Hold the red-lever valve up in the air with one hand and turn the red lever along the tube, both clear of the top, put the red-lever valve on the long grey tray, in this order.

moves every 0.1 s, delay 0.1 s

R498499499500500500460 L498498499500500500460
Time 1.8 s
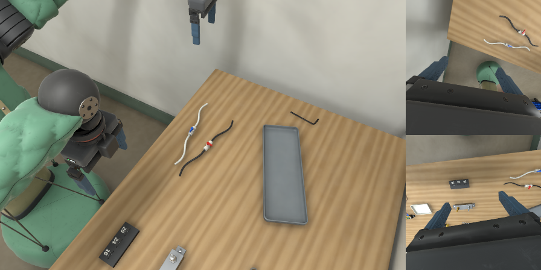C553 R445636330500600500538500593110e370598230 L497635452500600500462500407110e425600554

R501501502500502500460 L500498497499502500460
R505504506500505500460 L503499494498505501460
R511508512501510499500 L509499489496509502460
R517513518501515499460 L514499484494513503460
R521515522501519499462 L516499480493516503475
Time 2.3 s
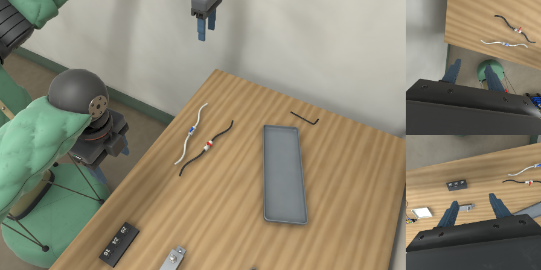C553 R450639335500600501550499587049e375599234 L500635448497600495452494413035e428599551

R522516524501520499500 L517499478492517503500
R522516524501520499500e527505521 L516499478491517503500
R521517523502520499500e526504521 L516499479491517502500e517496481
R522516524502520499500 L516498479491518501500e518495480
R522517524502520499500 L517498478490518501500e519498479
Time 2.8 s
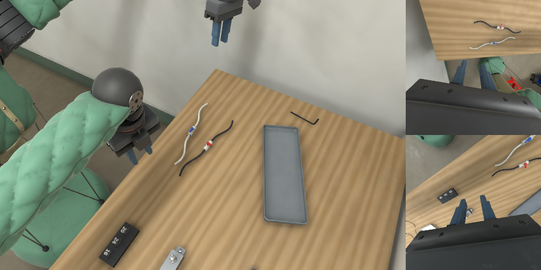C553 R461648346501600502575498566032e385599242 L509636438489598483430481431031e434598545

R522517524502520499500 L517499478490517501500e519501479
R523517524501520500500 L518499478490517500500e520501477
R522516523501520500500 L517499479489516500500
R522516523502520499500 L517498479489516499500
R522516524502520499500 L517498479489516499500
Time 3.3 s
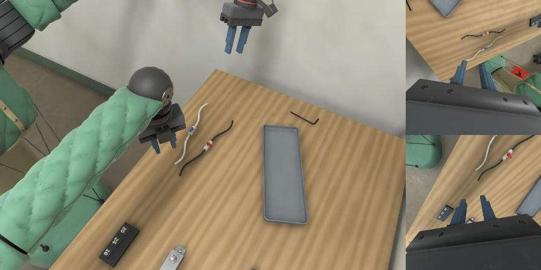C553 R474658360502600504595497531032e399603255 L520636426480593469412469463031e444598535

R522516523502520499500 L516498478489516498500
R522517524502520500500 L517498478488516498500
R522517524502520500500 L517498478488516498500e519506474
R522517524502520500500 L517498478488515497500e519507474
R521518523502520500500 L517498478487515497500e519509473
